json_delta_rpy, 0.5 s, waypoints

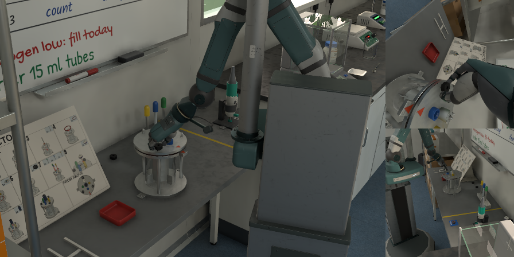R 35 464 195, 46 34 -82, -72 68 -13, 15, tips 15 26 124, 16 66 125, 7 45 62. Base. Camera -1278 -5 956, 86 24 -45, 27 -96 2

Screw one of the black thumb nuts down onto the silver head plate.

{"arm": {"position": {"x": 0.2, "y": 0.0, "z": 0.2}, "rotation": {"roll": -0.2, "pitch": -0.1, "yaw": 0.0}, "grip": 0.20, "thumb": {"thumb_x": 0.0, "thumb_y": -2.2, "thumb_z": 0.0}, "index": {"index_x": -0.1, "index_y": 2.8, "index_z": 0.0}, "middle": {"middle_x": 0.0, "middle_y": -1.0, "middle_z": 6.0}}, "base": {"forward": -0.2, "left": 0.0, "turn_left": 0.0}}
